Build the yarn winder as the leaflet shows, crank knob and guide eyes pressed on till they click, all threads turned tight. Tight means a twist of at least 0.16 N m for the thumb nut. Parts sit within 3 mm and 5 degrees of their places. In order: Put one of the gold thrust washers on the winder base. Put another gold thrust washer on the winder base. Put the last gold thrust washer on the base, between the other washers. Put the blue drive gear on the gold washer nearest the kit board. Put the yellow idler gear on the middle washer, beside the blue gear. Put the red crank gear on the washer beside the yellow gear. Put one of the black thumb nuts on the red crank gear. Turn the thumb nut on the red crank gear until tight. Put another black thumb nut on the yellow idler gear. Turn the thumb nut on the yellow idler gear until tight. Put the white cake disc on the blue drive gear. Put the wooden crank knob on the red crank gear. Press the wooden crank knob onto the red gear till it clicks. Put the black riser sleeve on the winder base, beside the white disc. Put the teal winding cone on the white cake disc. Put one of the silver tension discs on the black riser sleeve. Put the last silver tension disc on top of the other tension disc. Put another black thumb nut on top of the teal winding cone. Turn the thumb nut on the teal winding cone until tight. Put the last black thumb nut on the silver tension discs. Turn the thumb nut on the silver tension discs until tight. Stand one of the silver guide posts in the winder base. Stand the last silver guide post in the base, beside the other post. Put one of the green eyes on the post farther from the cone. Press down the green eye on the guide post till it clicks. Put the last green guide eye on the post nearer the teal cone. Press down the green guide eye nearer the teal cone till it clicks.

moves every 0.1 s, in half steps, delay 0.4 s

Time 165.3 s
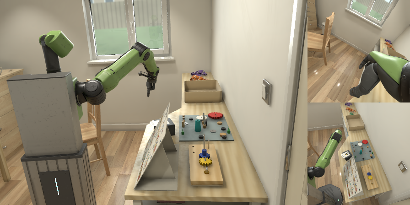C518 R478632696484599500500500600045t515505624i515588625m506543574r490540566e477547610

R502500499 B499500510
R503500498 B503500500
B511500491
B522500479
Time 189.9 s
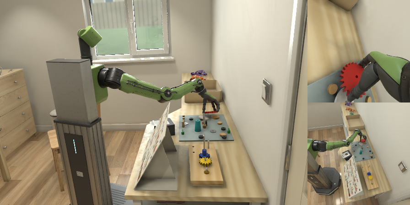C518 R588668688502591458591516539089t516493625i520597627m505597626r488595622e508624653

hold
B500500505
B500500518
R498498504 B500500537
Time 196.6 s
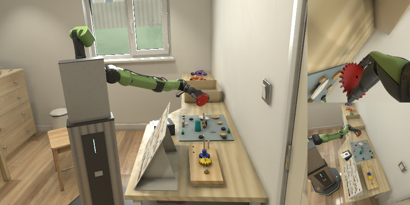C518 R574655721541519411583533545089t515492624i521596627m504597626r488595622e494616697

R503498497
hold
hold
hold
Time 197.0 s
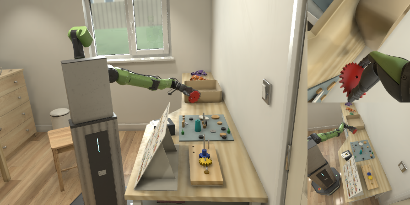C518 R566655735549519415579533552089t514492624i521596627m504597626r488595622e489616703

R488512487492502501500
R477524474483502499500
R470534464479504498500
R467534462479504498500
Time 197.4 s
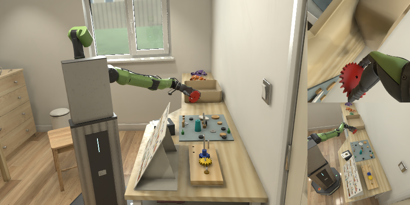C518 R566655735548519414579533552089t514492624i521596627m504597626r488595622e489616703

R466536460479504500500
R471532461479502500500
R476526466483502499500
R483520474489502499500t500522504i500490502m499488500
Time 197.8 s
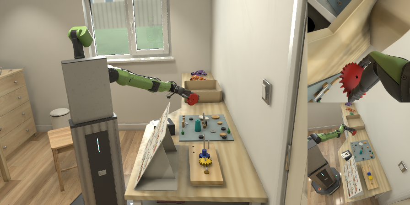C518 R562660730547509412580538546089t514492624i521596627m504597626r488595622e489619701

R491514484494502500500
R494510489496500501500
R496504495
hold
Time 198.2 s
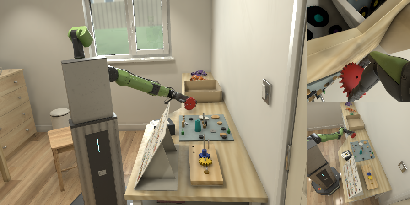C518 R556666722546497411581544540089t514492624i521596627m504597626r488595622e489624696

hold
hold
R500500500
R500502500500498500500
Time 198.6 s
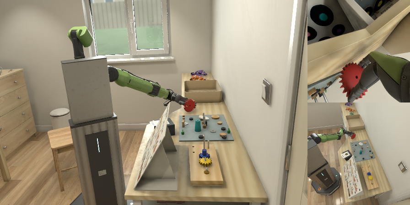C518 R555668721546495411581545539089t514492624i521596627m504596626r488595622e489626694

R499504498500496500500
R497504499497496499500
Rt500521504m499489500
R498502501500496500500
R500504500
R499504498500498500500
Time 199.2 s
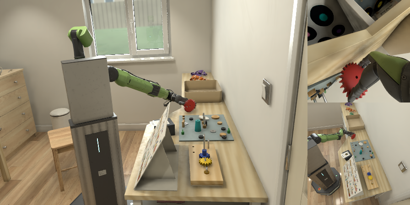C518 R555669720547495412580545540089t514492624i521596627m504596626r488595622e489626694

R499502498
hold
hold
Rt500511503i501495501m499495500
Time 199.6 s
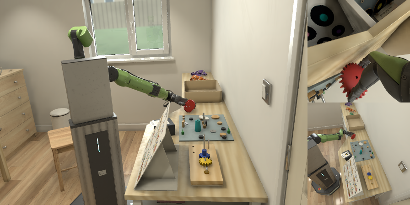C518 R555669721549494413579545541089t514492624i520595627m504596627r488595622e490626693

Rt501500500i500501500m500500501
Rt500499500i500501500m500502500r500502500
Rm500501500r500501500
Rt501500500i500502500m500501500r500502500
Rt501501500i500501500r500501500
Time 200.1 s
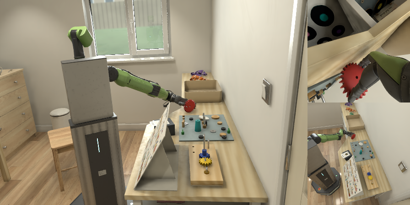C518 R555669721549494413579545541090t514491624i520595627m504596627r488595622e490626693

Rt501493497i501512495m500512497r500513499
R498498501t501495498i501510496m500507499r500510500
R497498499500502500500t502489494i501517491m500513495r500515495
Ri501509496
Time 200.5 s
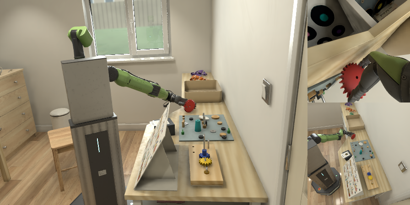C518 R555669720549494413579545541093t514489623i520597627m504598627r488597622e490626693

Rt500496498
Rr500502499
R497498505500498500500m500501499
R494498508500494500500t500501500
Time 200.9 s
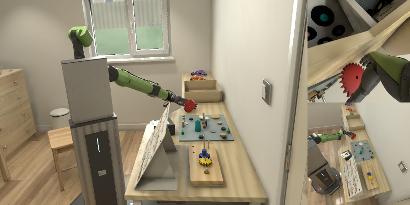C518 R555669720548494413579545541096t515481619i521611620m504610623r487611619e490626693

R492498513500492500500
R490498514500490500500
R488496516500490500500
R486498517500488500500
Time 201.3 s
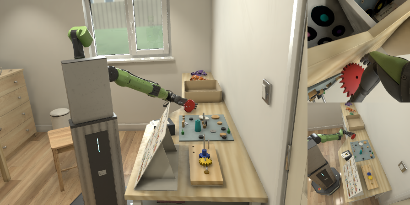C518 R555669721549494413579545541096t515479619i521614620m504614621r487615617e489626693

R491498511
hold
R500498500
hold
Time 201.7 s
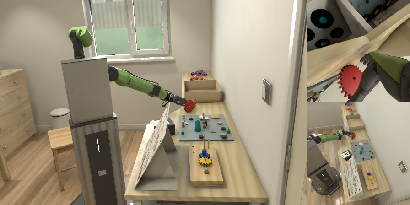C518 R552669725556494417575545548096t515480618i521614620m504614621r487615617e491626691

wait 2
R486498521510494499500t500501501i500499501m500499501r500499501
R472496543522486497500
R461492556529482497500i500499500
R457492558531482499500
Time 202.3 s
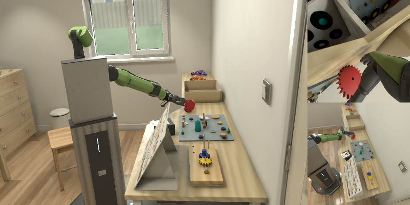C518 R552669725557494418575545549096t515480618i521614620m504614621r487615617e491625691

R456494558532480500500
R456498554532480500500
R457500549532480502500
R458502547533480504500
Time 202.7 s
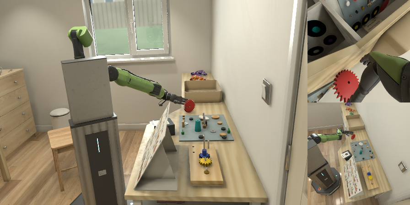C518 R548668732563503422571537559096t515481619i521613621m504613622r487614618e492624691

R460504546533480506500
R462504546532480507500
R466504546530480509500
R471502547530480509500
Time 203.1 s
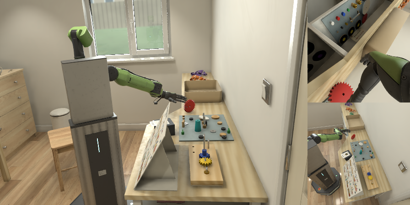C518 R538668745574522437560520577096t515481620i521613620m504613622r487614618e493622690

R475502548531480511500
R477500547531480511500
R480498550530480514500
R482498550530480514500
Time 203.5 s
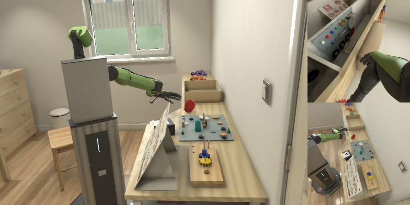C518 R532670754580537452549507587096t515481620i521613620m504613622r487614618e494620690

R483496552528480516500
R485496551529480518500
R487492552527480519500
R489492552526480521500
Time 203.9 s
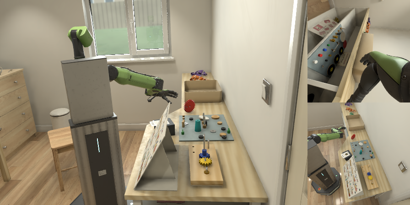C518 R527670766581553476535489593096t515481620i521613620m504613622r487614618e497614690

R487492550524480524500
R489490550523482526500
R488490548521484527500
R487490544520484529500
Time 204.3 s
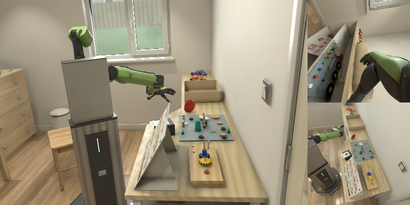C518 R524670776577564496525476594096t515481620i521613620m504613622r487614618e498610691

R487492540516484531500
R486492536514484531500
R486494534513486534500
R486492530511488534500
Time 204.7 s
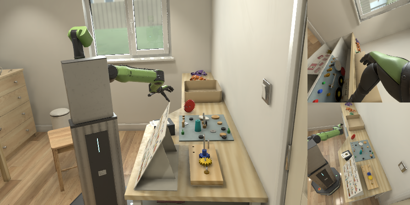C518 R521669787564575517519464591096t515481620i521613620m504613622r487614618e499603693

R485494526509488535500
R484492522507488536500
R483492518506490538500
R481490514504490539500
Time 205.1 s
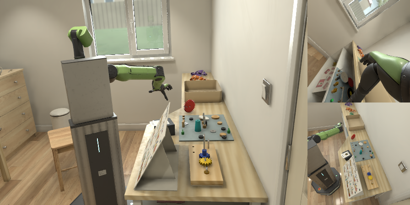C518 R517668796543585531518459589096t515481620i521613620m504613622r487614618e499597696

R480490510503490537500
R481488506503492537500
R480486504501492537500
R478484503499492538500
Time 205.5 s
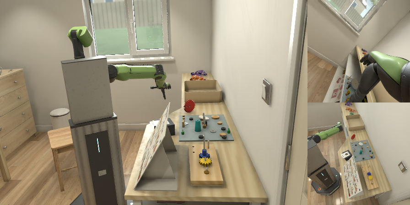C518 R513666800517591538521459589096t515481620i521613620m504613622r487614618e498595698

R477482499499492538500
R476480497499494538500
R475480495499494538500
R473480494497494537500
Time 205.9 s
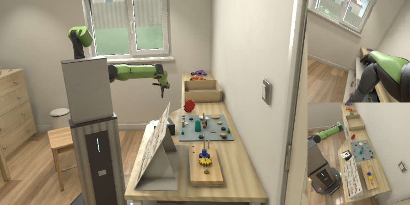C518 R508664802490591539526464590096t515481620i521613620m504613622r487614618e498594698

R473478494498494539500
R473476494498494539500
R472478490498496539500
R472478490495496537500
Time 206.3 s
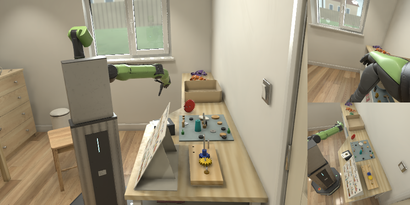C518 R502660802465586538530472591096t515481620i521613620m504613622r487614618e498594698

R470478491495494537500
R470476491495494537500
R470476491495494537500
R470474491495496537500
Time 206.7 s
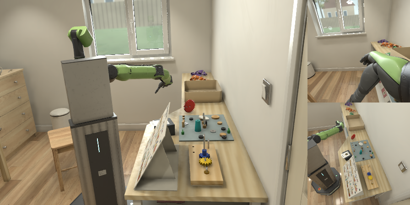C518 R496655800442573534533483593096t515481620i521613620m504613622r487614618e498596697

R467476489496496539500
R469476489496496539500
R469476489495494537500
R470476491495494537500
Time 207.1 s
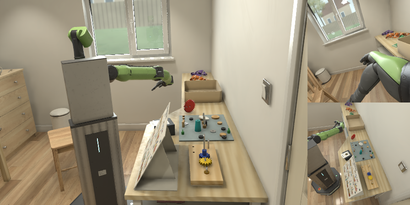C518 R489650798423557529532495595096t515481620i521613620m504613622r487614618e498598697

R468476491495494537500
R470480493494494535500
R482486495497496522500
hold
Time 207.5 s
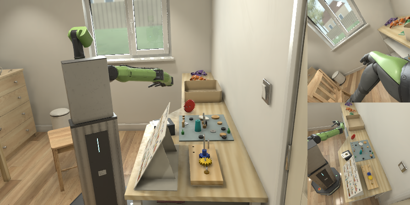C518 R482644796409535525529507596096t515481620i521613620m504613622r487614618e498602696

R499498498
hold
hold
B500500493
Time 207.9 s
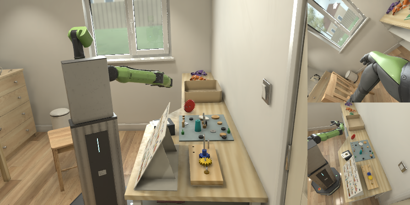C518 R477639794403514520522516596096t515481620i521613620m504613622r487614618e497607696

B500500481
R502500499 B500500466
B500500453
R503500497 B500500441
B500500432
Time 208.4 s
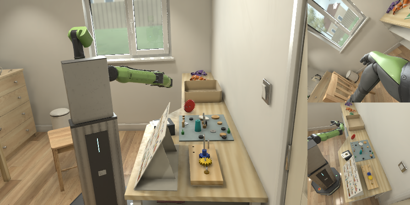C518 R477639794403514520522516596096t515481620i521613620m504613622r487614618e497607695

R502500499 B500500426
R502498499 B500500422
B500500419
B500500420
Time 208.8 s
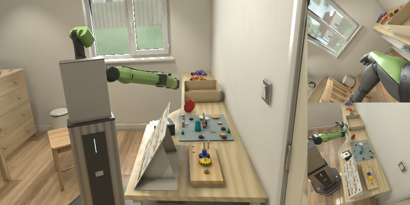C518 R497639782406514532534516593096t515481620i521613620m504613622r487614618e505607682

B500500425
B500500432
B500500441
B500500452
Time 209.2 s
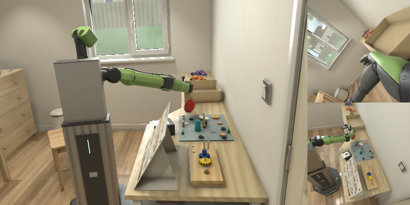C518 R532639751417514554556516581096t515481620i521613620m504613622r487614618e515607649

R497500503 B500500464
B500500478
R496500505
hold
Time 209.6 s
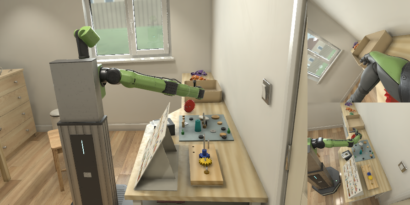C518 R553639723429514569570516570096t515481620i521613620m504613622r487614618e517607627

hold
hold
R498498499
hold
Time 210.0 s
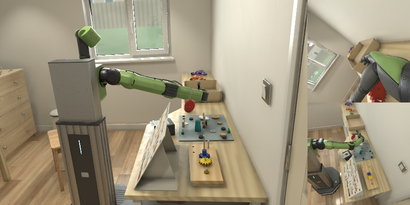C518 R558639714433514573574516566096t515481620i521613620m504613622r487614618e517607622

hold
R503522502498508499500
R508544506497516498500
R508562509497522498500
R507566508497522498500
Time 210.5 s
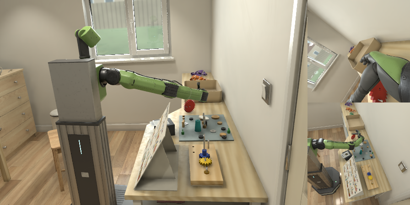C518 R558639714432514572573516566096t515481620i521613620m504613622r487614618e517607622

R499568504498520499500
R494564501500516500500
R491552498502510501500
R490536497502506501500
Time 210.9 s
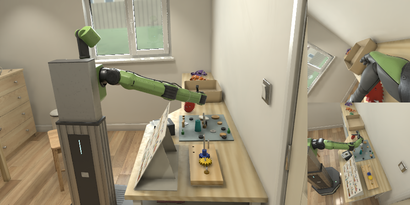C518 R559647715439516578579516559096t515481620i521613620m504613622r487614618e516611621

R492524497502502501500
R494516495
R495512496502500501500
R495512496
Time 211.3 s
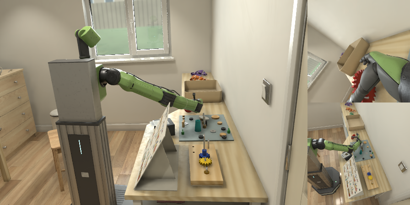C518 R559659716449516584586516549096t515481620i521613620m504613622r487614618e512620620

R496508499
R498502499500500500500
hold
hold
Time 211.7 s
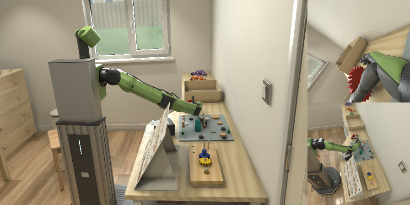C518 R557663715449514585586516548096t515481620i521613620m504613622r487614618e511623620

R498504503500502500500
R496508505
R496508505500502500500
R496508505500504500500
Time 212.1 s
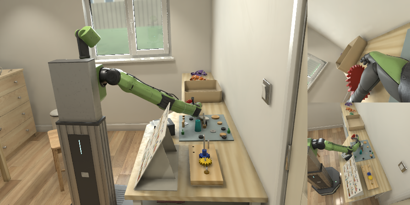C518 R557664715449514585586516548096t515481620i521613620m504613622r487614618e510624620

R496510505
R496510505500504500500
R497506508
R497504508500502500500
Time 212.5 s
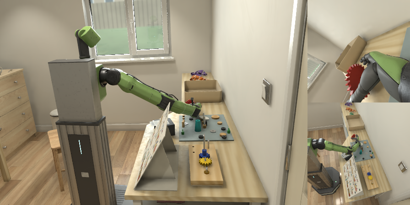C518 R557666716451514586587516547096t515481620i521613620m504613622r487614618e510625620

R496504505
hold
R500500500500500500500
Rt500504502i500497502m500495502r500495503
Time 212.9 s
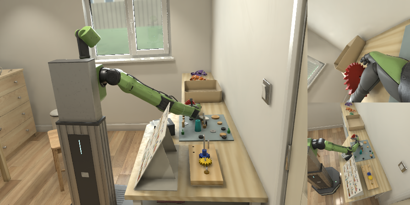C518 R556668717453514587588516545096t515481620i521613620m504613622r487614618e509627620

Rt500505503m500495503r500494503
Rt500505503i500496503m500495503r500493503
Rt500505502i500495503m500495502r500494501
Rt500506502i500494503m500495501r500495501
Ri500493502m500495500r500494500
